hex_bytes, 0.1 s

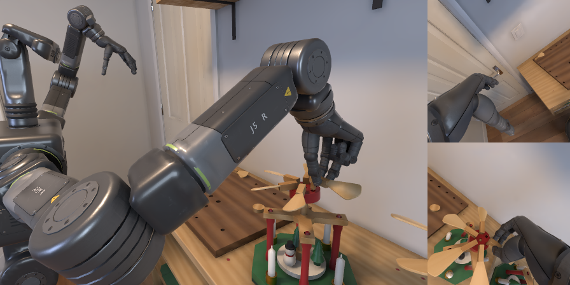R 190 193 426, 2 100 1, 82 -2 57, 8, tips 14 34 124, 23 57 125, 6 56 125, -10 43 56, -22 41 51. L -377 -16 1043, 0 100 0, -86 0 -52, 96, tips 15 12 123, 21 -106 124, 4 -106 125, -13 -107 122, -28 -104 102. Base. Camera 437, -1 27 96, 100 4 0

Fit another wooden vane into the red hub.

805800820800800800FFF800800800800800800800800800800800800800800800800800800800800800000800800800800800800800800800800800800800800800800800800
